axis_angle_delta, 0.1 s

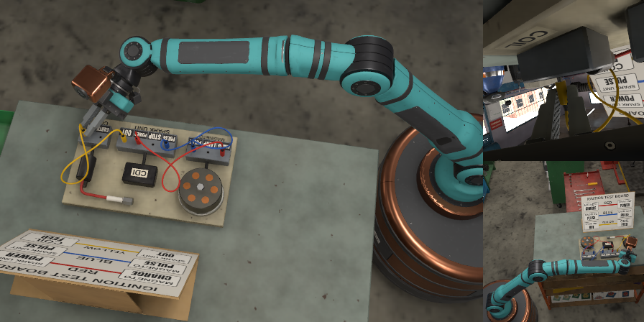R 1025 512 76, 22 92 -33, -97 23 -1, 11. Base. Camera 414 952 1436, 15 -36 -92, -90 -43 1

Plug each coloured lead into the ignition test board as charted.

position: 0.0 -0.1 -1.2; rotation: -0.79 0.60 0.16 1.1; gripper: 0.0
base: 0.0 0.0 0.0
